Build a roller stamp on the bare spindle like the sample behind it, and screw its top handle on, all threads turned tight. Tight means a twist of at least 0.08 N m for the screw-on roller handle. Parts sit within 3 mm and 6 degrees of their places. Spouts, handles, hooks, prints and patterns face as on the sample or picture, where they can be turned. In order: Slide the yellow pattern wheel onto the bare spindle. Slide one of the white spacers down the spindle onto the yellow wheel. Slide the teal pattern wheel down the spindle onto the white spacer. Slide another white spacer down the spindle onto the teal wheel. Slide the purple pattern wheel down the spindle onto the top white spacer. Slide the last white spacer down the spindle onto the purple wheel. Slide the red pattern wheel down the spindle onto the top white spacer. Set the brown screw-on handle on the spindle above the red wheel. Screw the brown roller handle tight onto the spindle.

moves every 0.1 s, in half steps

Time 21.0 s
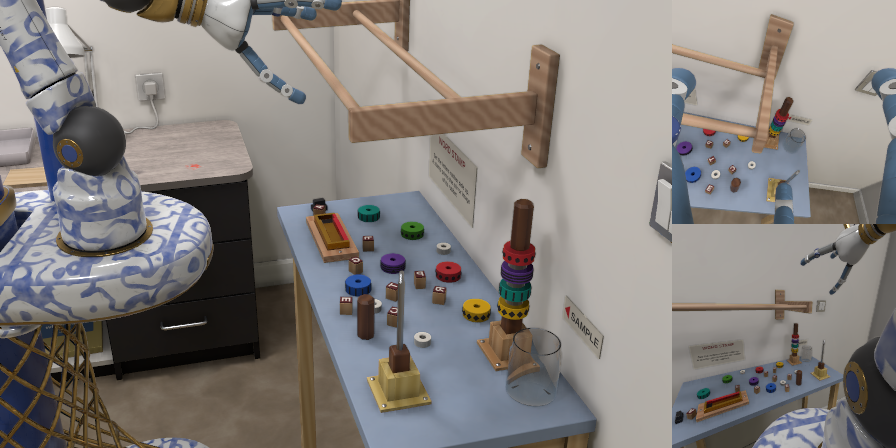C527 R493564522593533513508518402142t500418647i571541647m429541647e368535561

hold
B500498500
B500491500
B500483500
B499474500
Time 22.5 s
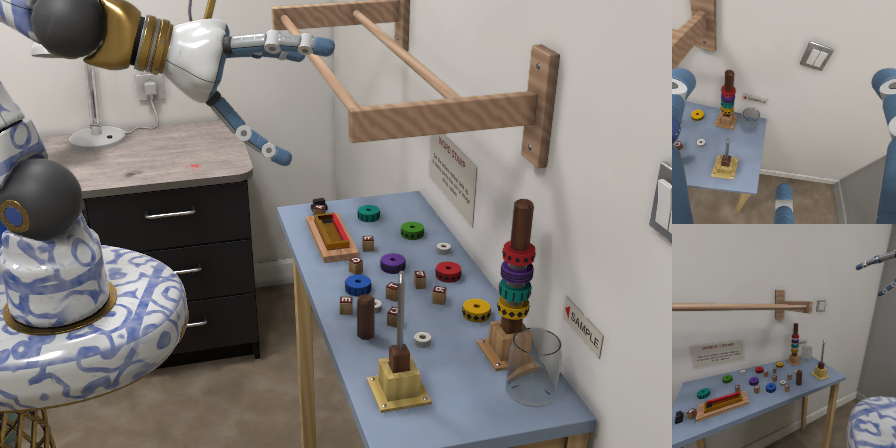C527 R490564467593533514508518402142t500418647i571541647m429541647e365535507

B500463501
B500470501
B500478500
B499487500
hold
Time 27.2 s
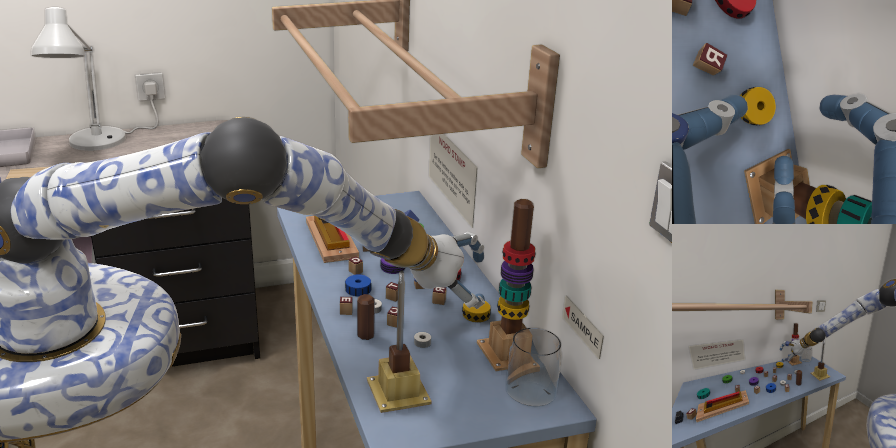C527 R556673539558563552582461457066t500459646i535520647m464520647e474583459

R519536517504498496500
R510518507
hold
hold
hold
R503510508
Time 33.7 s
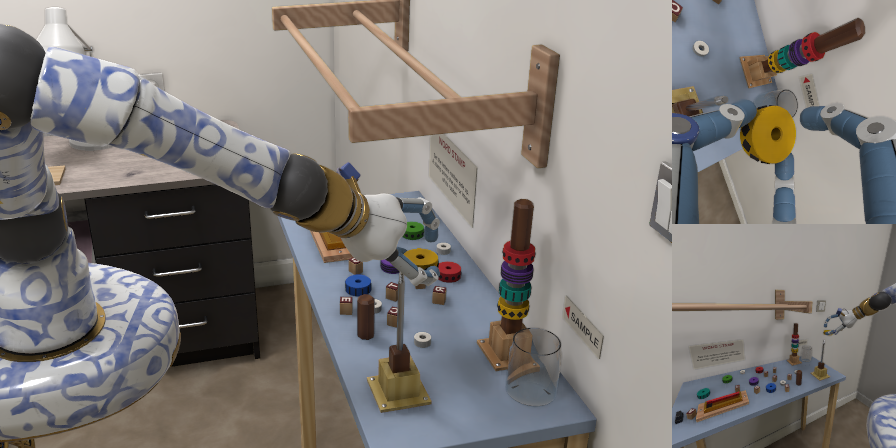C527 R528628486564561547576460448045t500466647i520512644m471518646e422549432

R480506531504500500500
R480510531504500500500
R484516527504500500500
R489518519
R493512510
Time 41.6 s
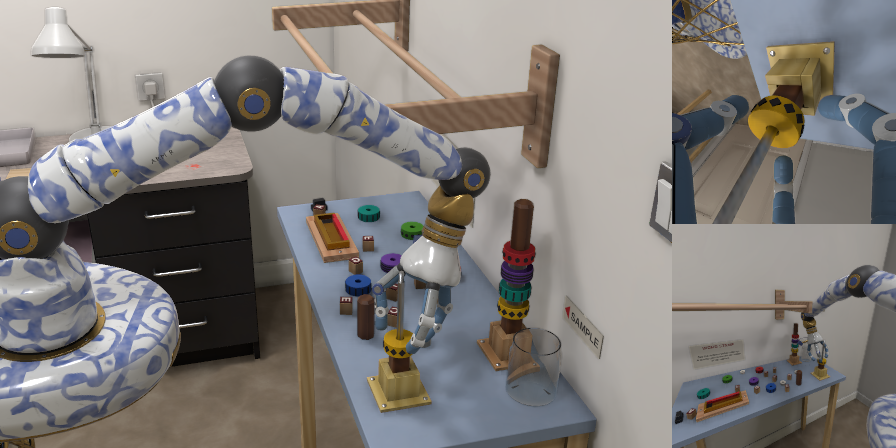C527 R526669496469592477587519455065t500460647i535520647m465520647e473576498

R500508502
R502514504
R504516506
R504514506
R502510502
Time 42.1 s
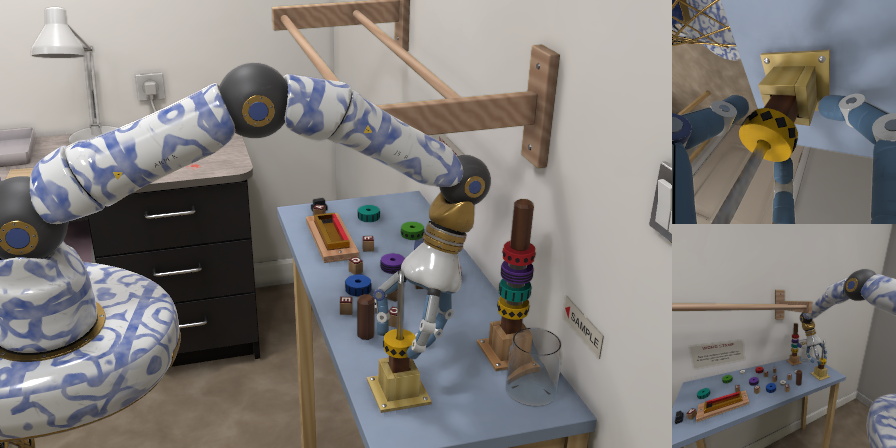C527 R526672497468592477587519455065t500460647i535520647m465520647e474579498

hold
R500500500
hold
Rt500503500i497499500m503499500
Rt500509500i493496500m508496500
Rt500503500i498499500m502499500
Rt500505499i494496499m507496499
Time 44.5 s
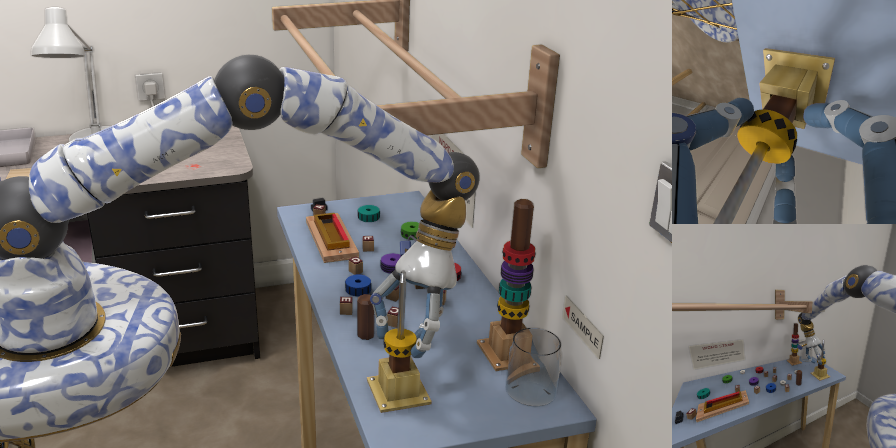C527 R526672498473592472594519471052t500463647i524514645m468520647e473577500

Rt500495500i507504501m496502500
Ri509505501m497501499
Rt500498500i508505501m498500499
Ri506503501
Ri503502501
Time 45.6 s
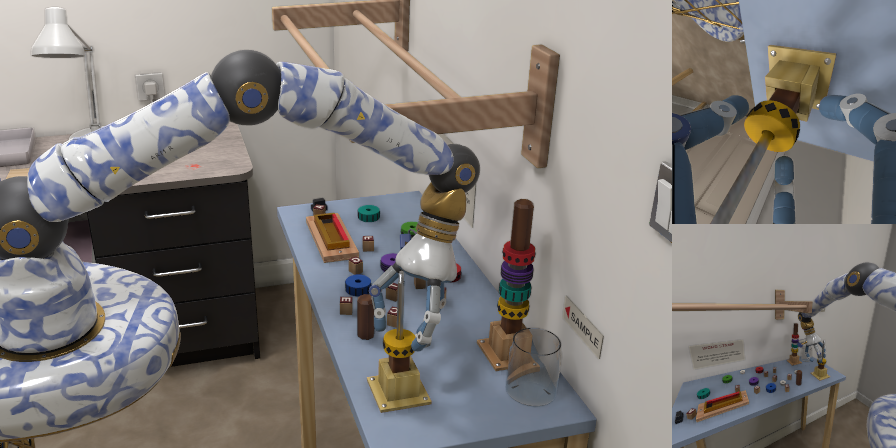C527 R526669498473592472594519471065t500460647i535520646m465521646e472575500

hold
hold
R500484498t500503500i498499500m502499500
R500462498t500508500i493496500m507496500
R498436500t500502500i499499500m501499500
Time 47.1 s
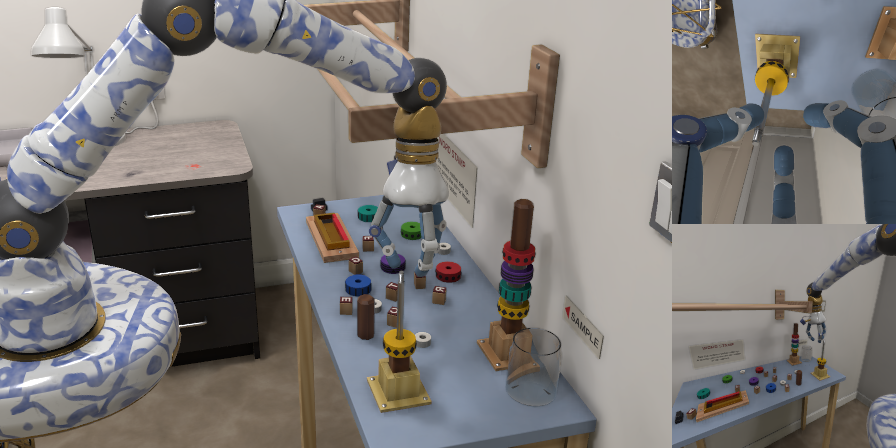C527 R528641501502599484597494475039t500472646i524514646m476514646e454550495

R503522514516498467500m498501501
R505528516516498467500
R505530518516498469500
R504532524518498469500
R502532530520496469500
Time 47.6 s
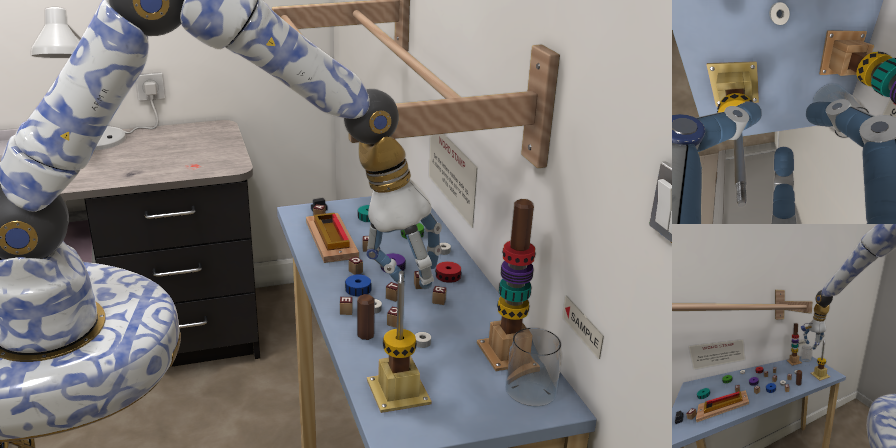C527 R530649507531595500592470474043t500471647i525514646m475515647e446543493

R502536536520496469500
R501540540522496471500
R501546542526496474500
R499552538528496478500
R500558534529494486500
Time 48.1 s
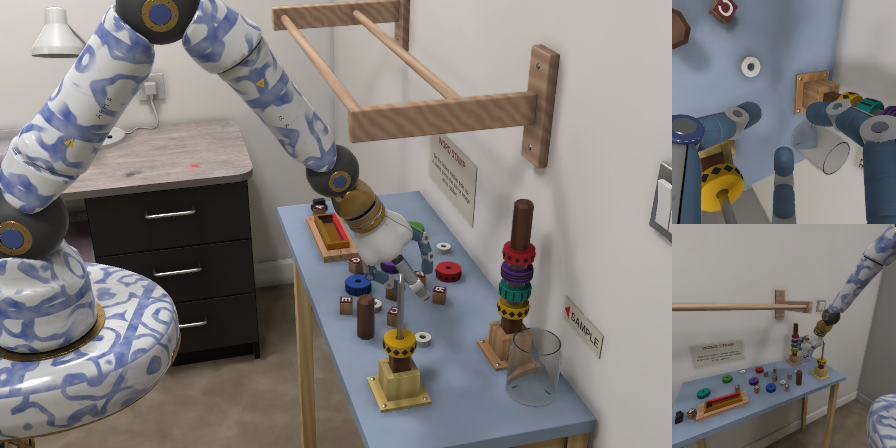C527 R531661518551583521584456468043t500471647i525514646m475515647e449545488

R500562528532490494500
R503554516532490502500
R506542506528492506500
R510538507520494505500
R512540507514494505500
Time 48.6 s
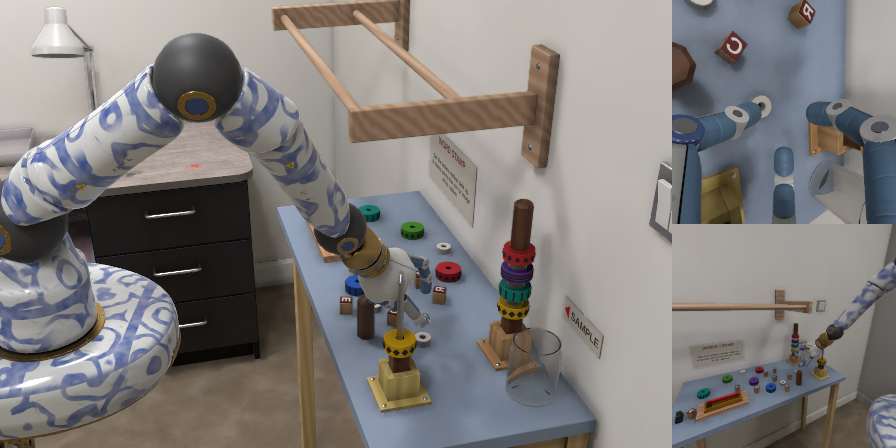C527 R532674522548577542587466465043t500471647i525514646m475515647e462560464

R513540509
R511536509504498502500
R505522508
R502508502
hold
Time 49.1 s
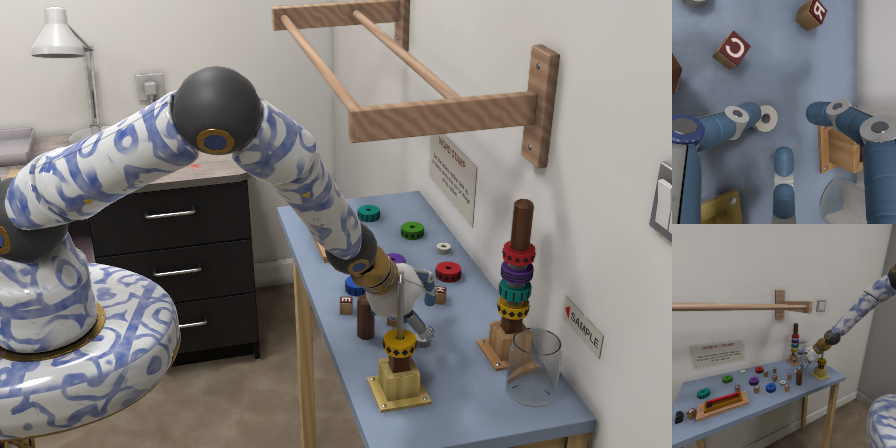C527 R534680524546577545588468465043t500471647i525514646m475515647e467569461

hold
R504510502
R506524504
R508530507
R509528509
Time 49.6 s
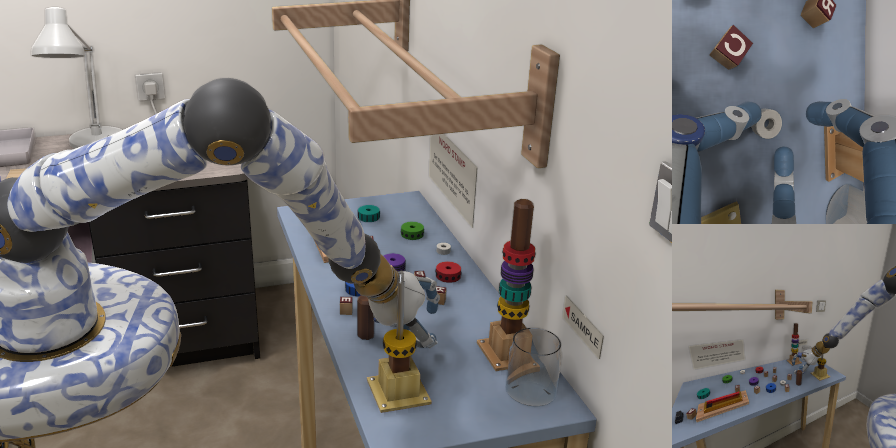C527 R535685525546577545588468465043t500471647i525514646m475515647e470573462

R507526509
R508522507
R502512504
R500502502
hold
hold
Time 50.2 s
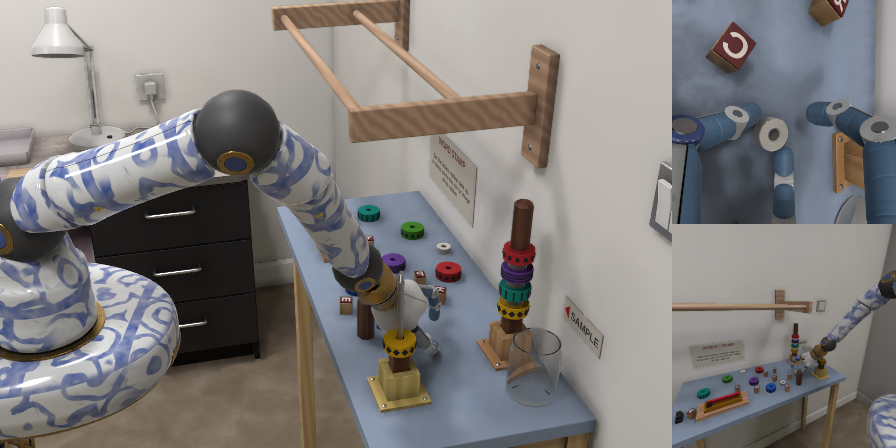C527 R536689526546577545588468465043t500471647i525514646m475515647e472576463

Rt500506500i496498500m505497500
Rt500511500i491495500m510494500
Rt500504500i498499500m502499500
Rt500503498i495497498m505497497
Rt500503498m505496497
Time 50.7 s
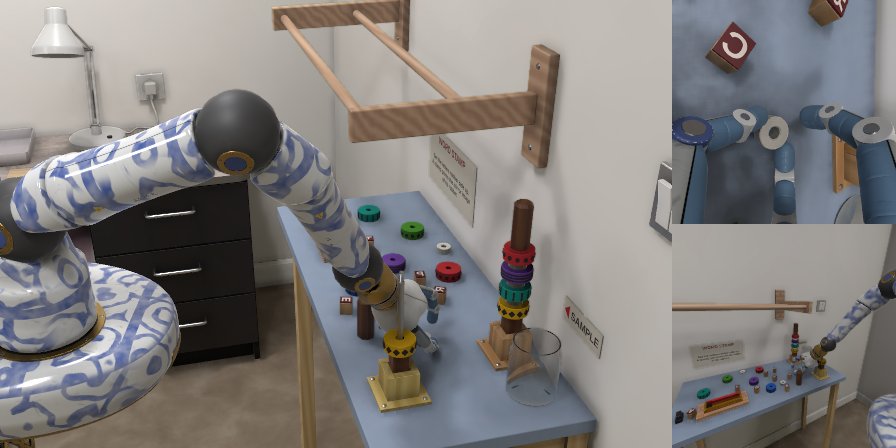C527 R536689526546577545588468465030t500477646i519511645m480512646e472576464

Rt500505499i495497499m506495498
R500486500t500505499
R500464498500502498500
R500436494498508498500
R499414490494514496500
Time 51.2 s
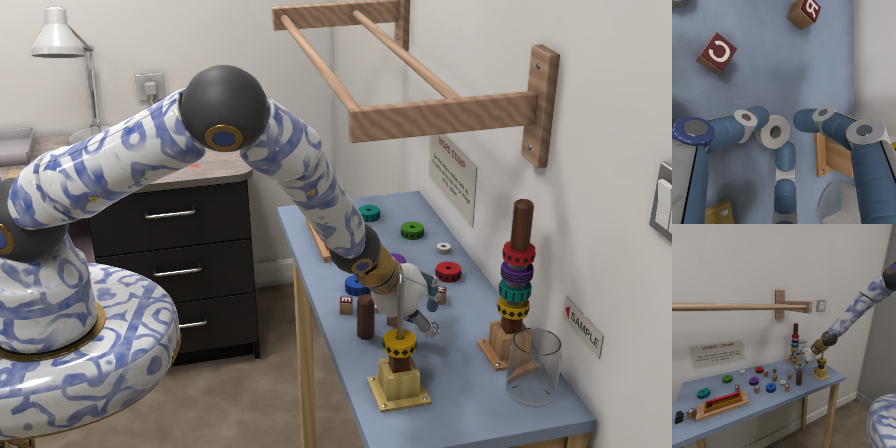C527 R536679525549576542586466462026t500478647i515509645m481513646e469570465

R493400485492520493500
R483396483492526493500
R467402482494528494500m503494498
R445414482497528492500e401414566
R430426473500526494500e396426549
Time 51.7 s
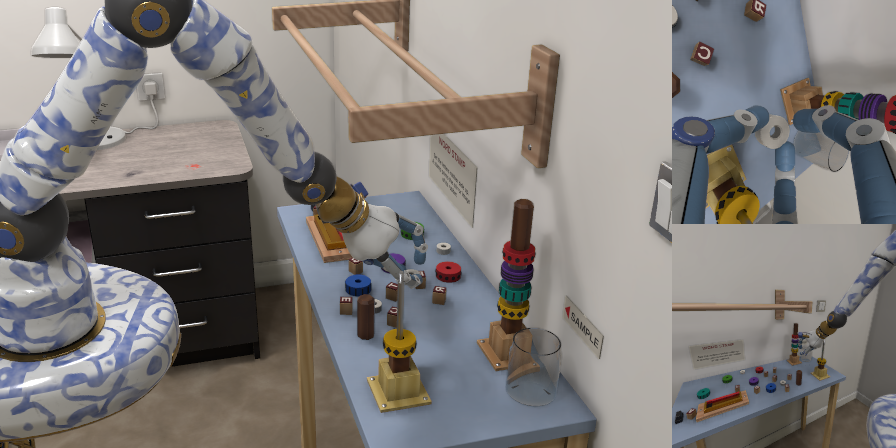C527 R527653520562574526572459445026t500477647i515509645m481512646e447544481

R422436463504524496500
R429442447506524498500
R440442434506524500500
R461446429504522502500
R486452433506520506500
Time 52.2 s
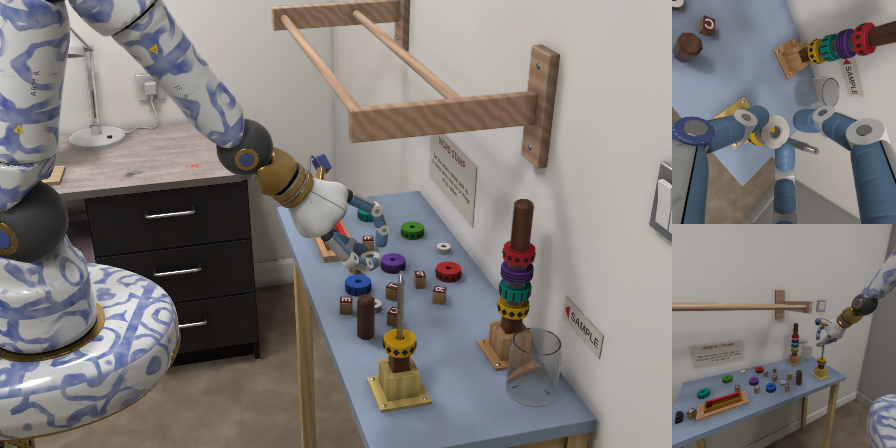C527 R512637504567572516559462429026t500477647i515509645m481512646e420531482

R504454434505520508500
R518462437503520508500
R526474448503518508500
R524494466504512506500
R513512483
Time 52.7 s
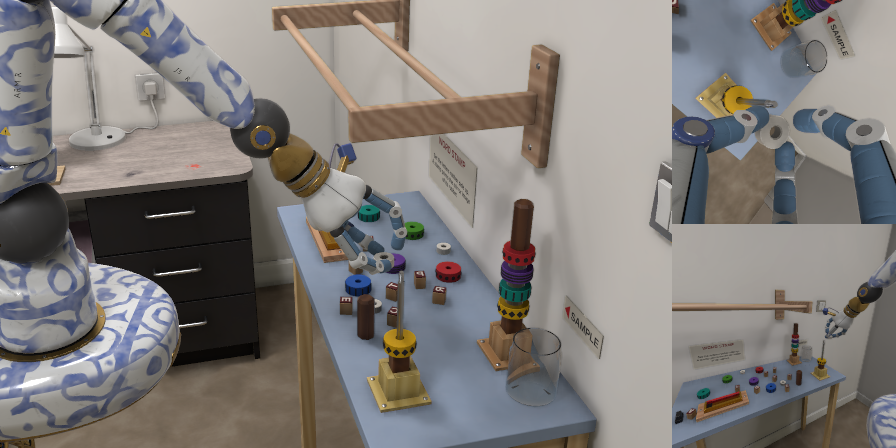C527 R517631491564576509550468419026t500477647i515509645m481512646e416530477

R504512494500502500500
hold
Rm502494498
R500500498
R502500500
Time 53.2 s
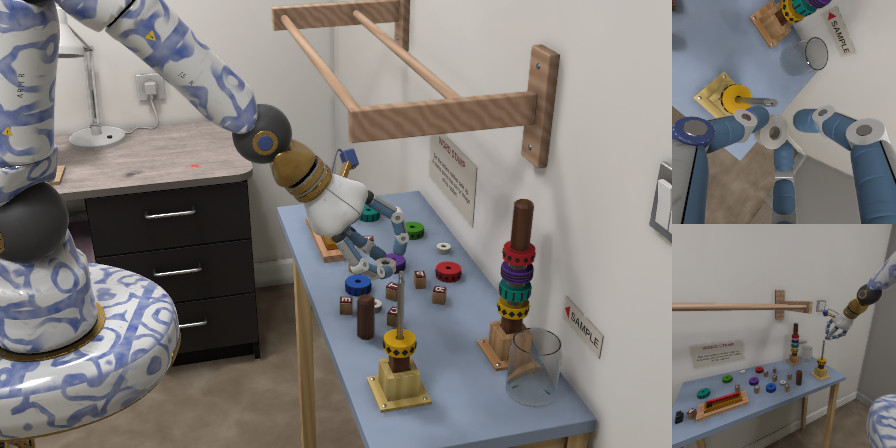C527 R517633491564576509549468419026t500477647i515509645m480511647e417530477

R512498507500500502500
R523496514502500504500
R527500516502500506500
R523504512502500504500
R513504509
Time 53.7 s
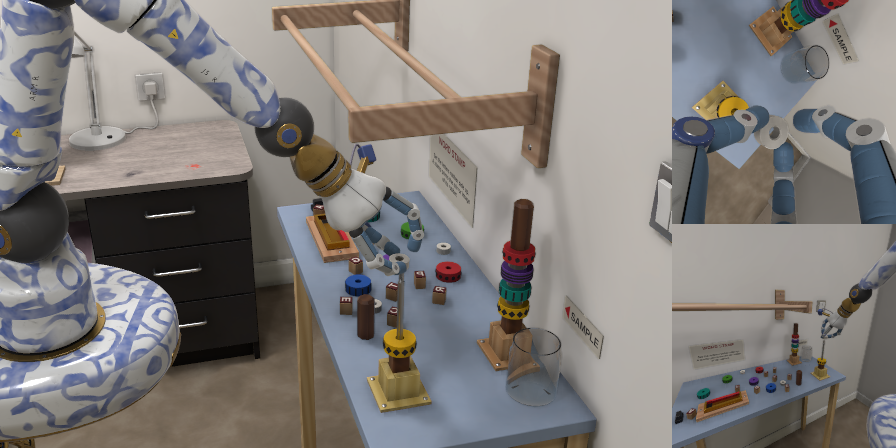C527 R523633494561578510550471419026t500477647i515509645m479511647e422532478

hold
hold
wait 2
R500500500
R500502500
R502506500
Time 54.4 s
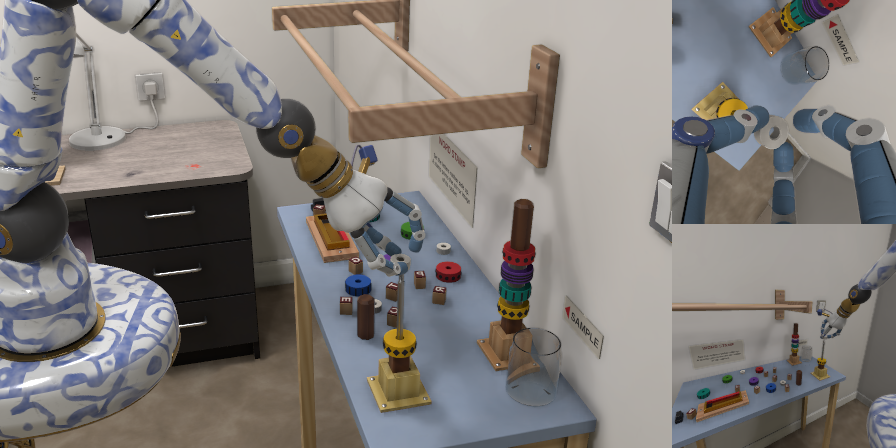C527 R523634494561578510550471419026t500477647i515509645m479511647e423532478

R500508500m505495498
R500508500
R500510500500500498500
R500510500
R500510500
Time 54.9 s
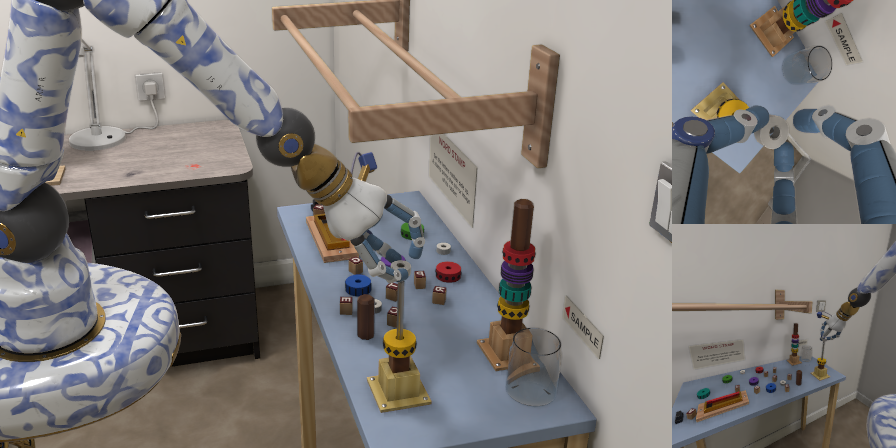C527 R523636494562578510550471419026t500477647i515509645m480512647e425532479

R500508500
R500510500
R500510500
R500510500
R500510500
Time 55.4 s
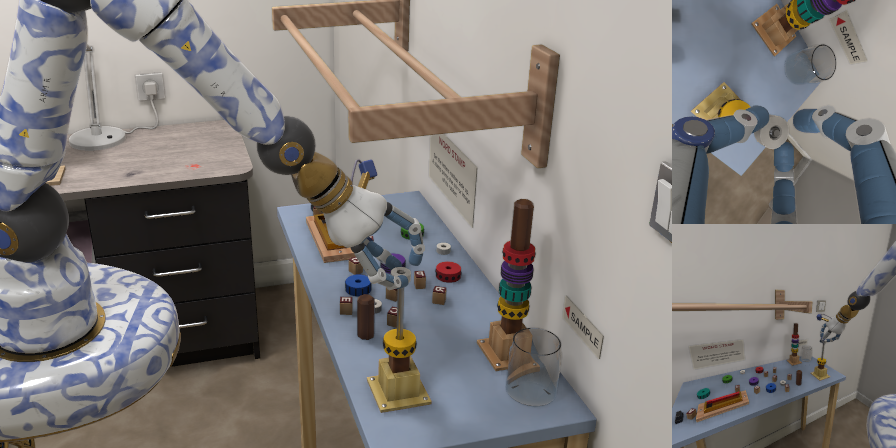C527 R523639494562578510550471419026t500477647i515509645m480512647e427533479

R500508500
R500506500
hold
hold
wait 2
R500504500
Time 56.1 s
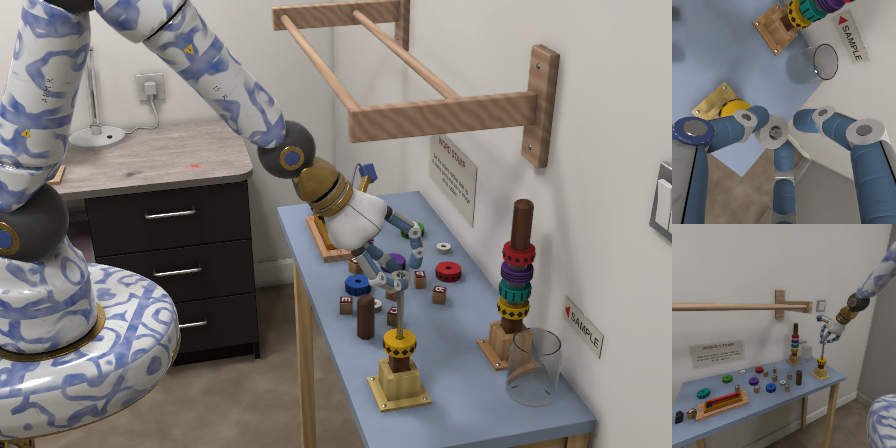C527 R523640494562578510550471419026t500477647i515509645m480512647e428533480

R500508500
R500510500
R498508500
R498504500
hold
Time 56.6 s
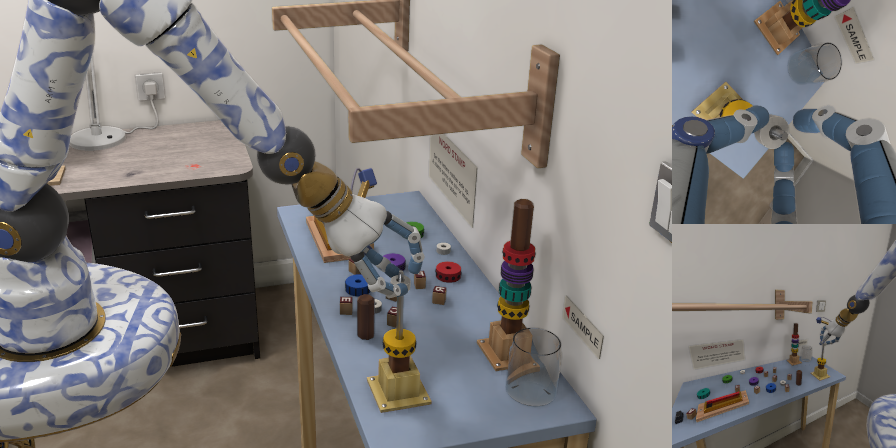C527 R523642494562578510550471419026t500477647i515509645m480512647e429534480

hold
R500508500500500502500
R502516500500500506500
R502520500499500512500
R502522500497500516500
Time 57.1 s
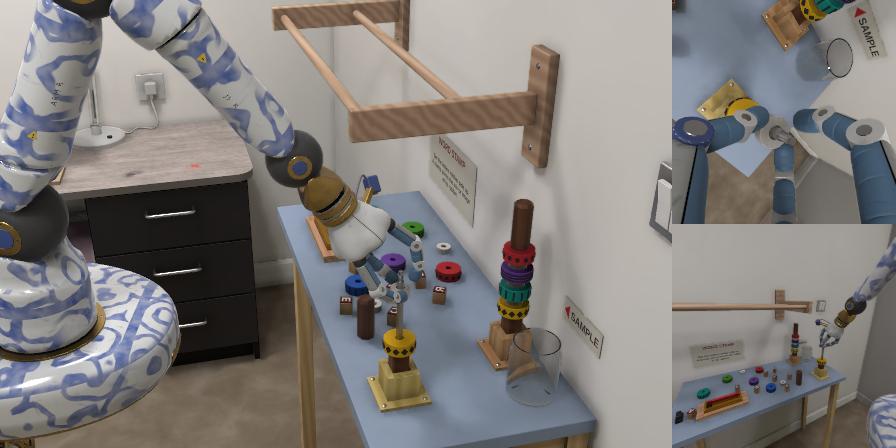C527 R523646494557582510552473419026t500477647i515509645m480512647e432535480

R504526500497500518500
R504530500497500520500
R504532500497500520500
R504532500497500520500
R504530500497500520500
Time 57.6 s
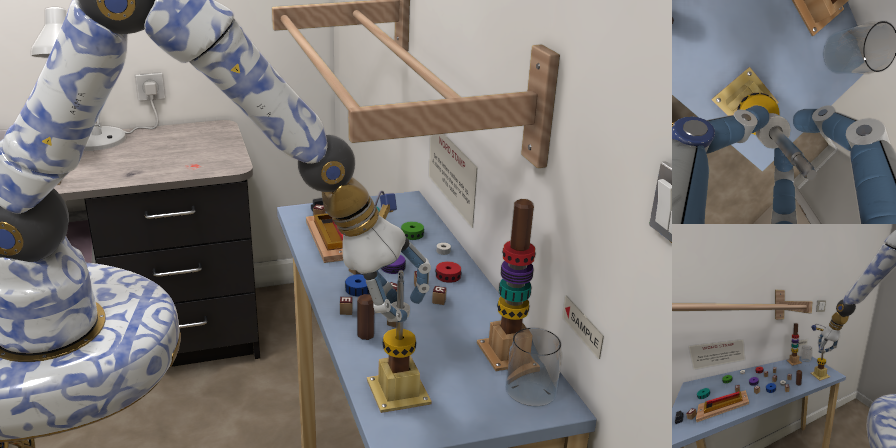C527 R524655494541591507556481419026t500477647i515509645m480512647e441539480

R502528500497500518500
R502526500497500514500
R502522500499500510500
R500520500500500504500
R500516500
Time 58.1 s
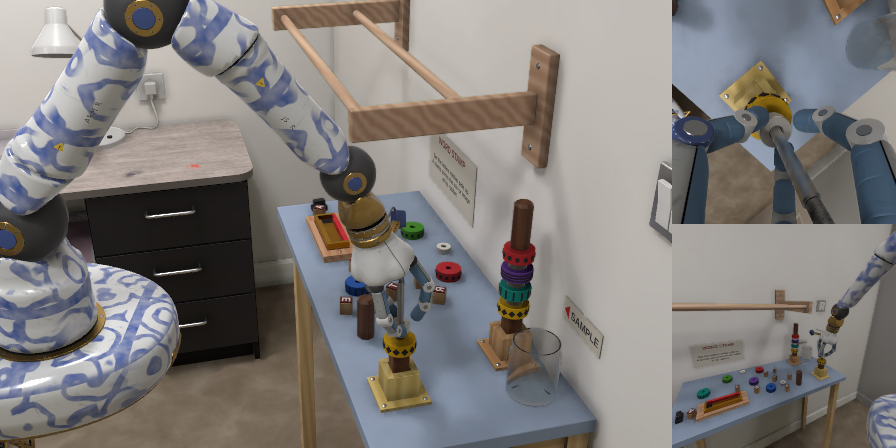C527 R524661494532595505558485420026t500478647i515509645m480512647e447544480

hold
R500502500
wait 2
R500498500t500502499m502497499
Rt500499500m501500500
Ri501501500m499500500
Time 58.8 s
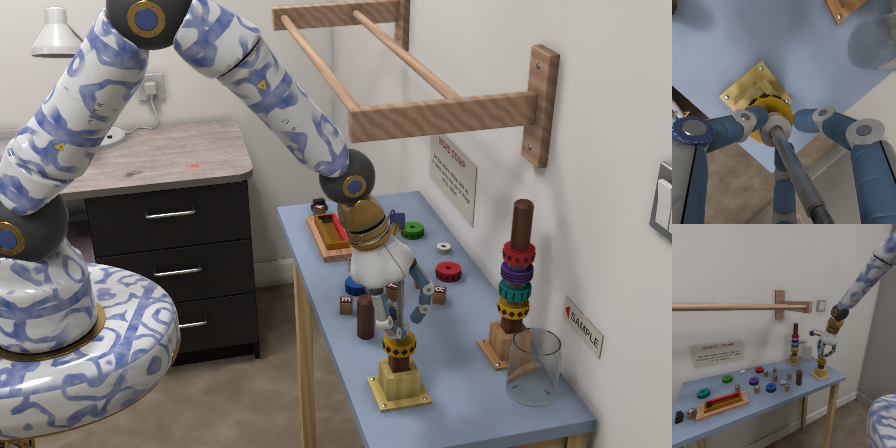C527 R524662494532594505558485420027t500476647i515509645m480512647e448544480

R500500500t500499500i502501500m498501500
Rt500498500i503502500m497501500
Rt500497500i503502500m497501500
Rt500497500i505503501m497501500
Ri505503501
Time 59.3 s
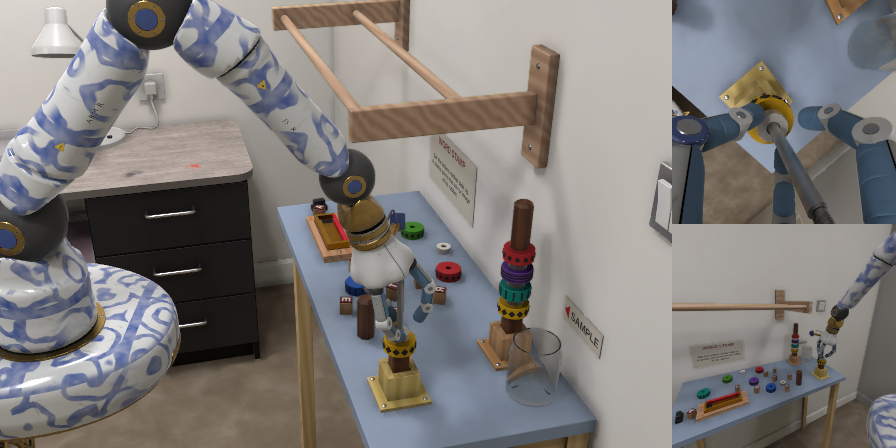C527 R524662494532594505558485420035t500473647i520511645m476514647e448544480

R500496500t500498500i505503501
R500482500t500493500i508505501m494503500
R500462500t500488500i512507501m490506500
R498434500t500488500i512507501m489507500
R498416502500500498500t500492500
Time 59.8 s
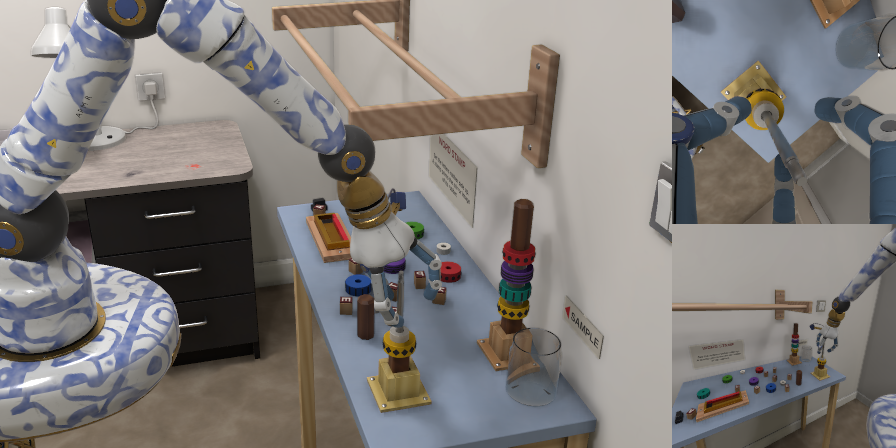C527 R524651494533594505558485420062t500460647i533519647m466520647e443541480

R494422504502500496500
R487440507504500494500i502501500
R481470511505498490500
R477500518505498484500
R470534534509496479500
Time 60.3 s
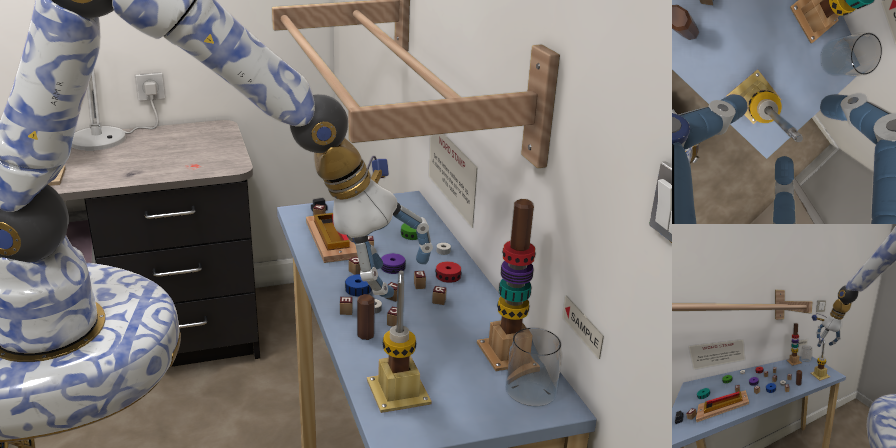C527 R520642498543590510557482420067t500458647i536521647m464521647e431535480

R462556554512494473500
R467554572512494473500
R478544589514492477500
R489532598511492481500
R497520602509490485500
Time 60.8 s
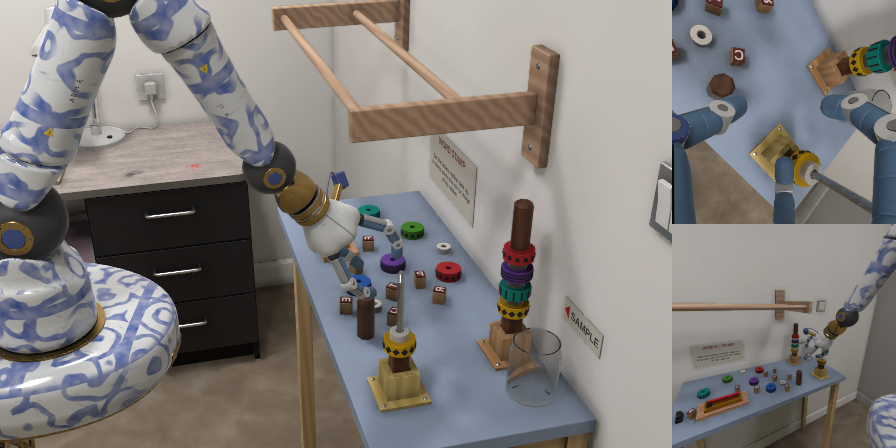C527 R514654518559578521557478421067t500458647i536521647m464521647e435537488

R501514606509490489500
R503514604509490491500e525522552
R501516602509488491500e525526552
R499518604509486491500e527528548
R501520604509486493500e527530548
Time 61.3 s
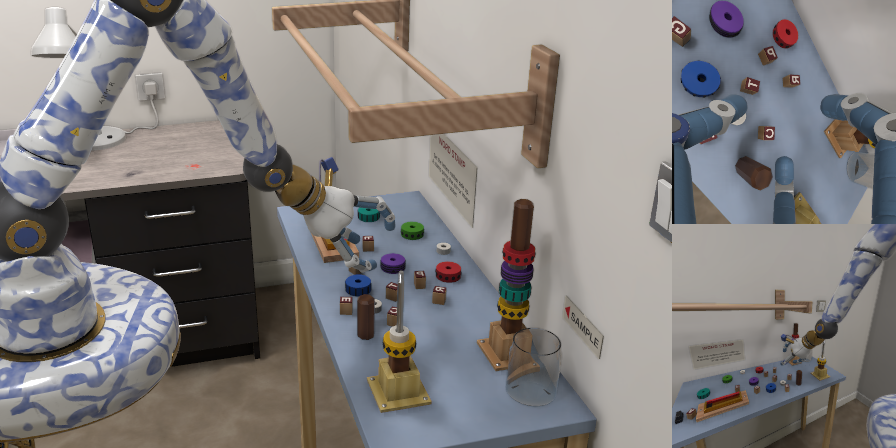C527 R514658550563569535564479426067t500458647i536521647m464521647e442543503

R501520604506486494500e525532548
R501518602506488494500e521534548
R501516604506488494500
R501516604504486496500
R501516604502486496500
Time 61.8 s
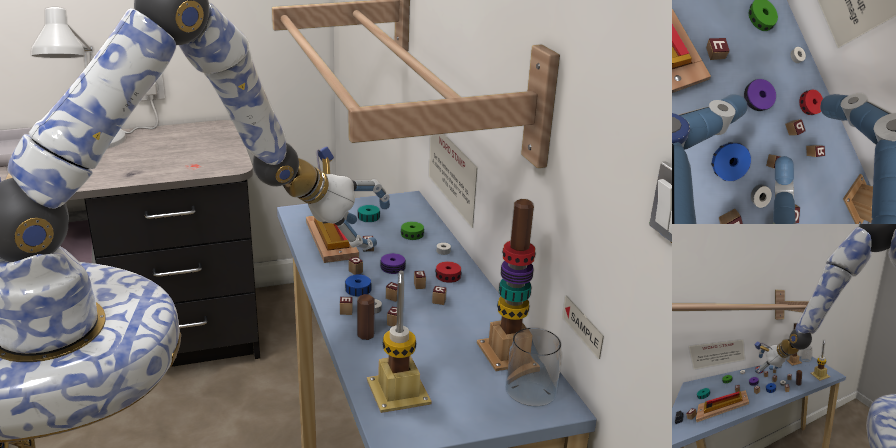C527 R515663579561565545572479434067t500458647i536521647m464521647e447553517

R501514604500486496500
R501514604500488494500
R501516604498488494500
R499518604497490492500
R497520602497492490500
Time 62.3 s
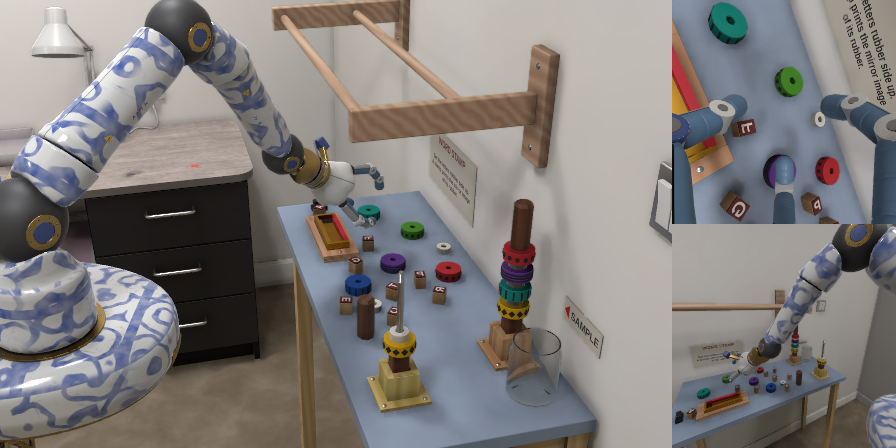C527 R515668608560563550577473442067t500458647i536521647m464521647e445565534

R495520604495492488500
R497522602493494487500e442570588
R497526600493494487500e430584590
R502530592493496487500e431600580
R507534579495498488500
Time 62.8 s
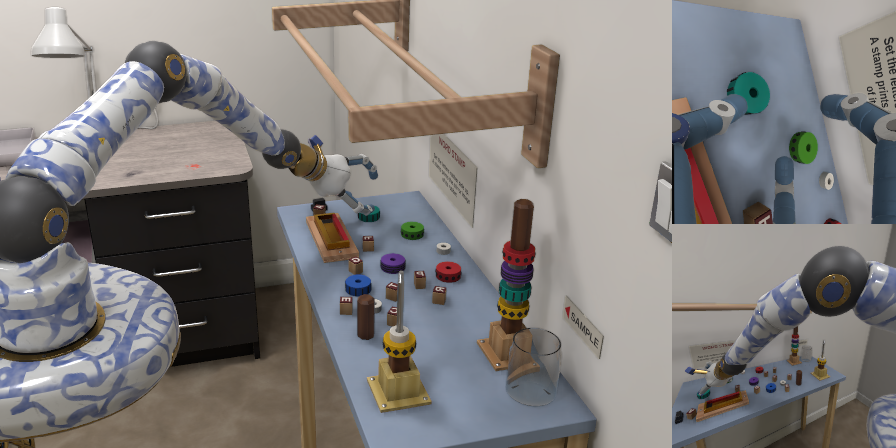C527 R514676634563560549577462448067t500458647i536521647m464521647e430586556

R510534557497498492500
R512532531
R511518511
hold
hold
hold
